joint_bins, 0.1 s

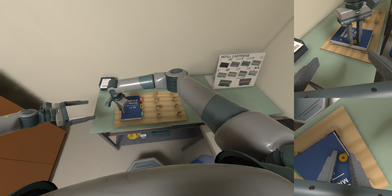R joints 70 0 -98 80 -108 79 -54, 546 121 54, 0 0 -100, 68 73 0, 31. L joints 81 79 -119 112 -18 18 -103, 513 311 165, 40 -75 -53, -88 -47 0, 128. Torso joints 821. Base. Head -8 53. Camera 129 -7 738, 59 -9 -80, -14 -99 0

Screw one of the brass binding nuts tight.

131 127 124 128 131 125 87 62 128 128 128 128 128 128 128 255 128 128 128 128 128 128
